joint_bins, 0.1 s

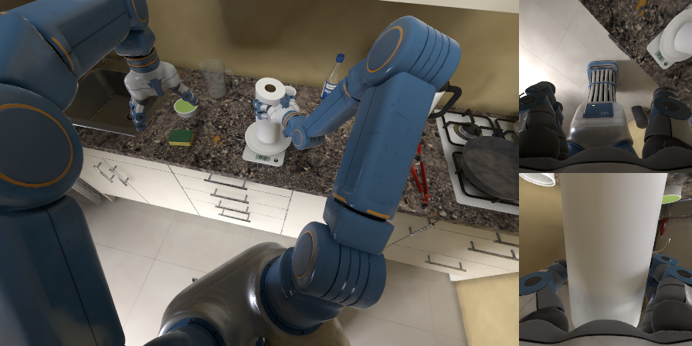R joints 43 35 7 123 -30 -60 -103, 536 -397 233, 97 -11 -21, 11 99 0, 88, tips 0 -53 117, 16 56 118, -15 58 119. L joints -37 47 -11 63 -10 81 122, 512 -62 380, 0 0 -100, 0 -100 0, 115, tips 0 72 116, 15 -71 117, -15 -71 117. Torso joints 348. Camera 38 -36 758, 45 -28 -85, -53 -85 0

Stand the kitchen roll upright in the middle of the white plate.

129 132 127 127 127 125 127 162 128 128 128 128 128 128 128 128 128 128 128 128 129 128 128 128 255 128 128 128 128 128 128 128 128 128 128
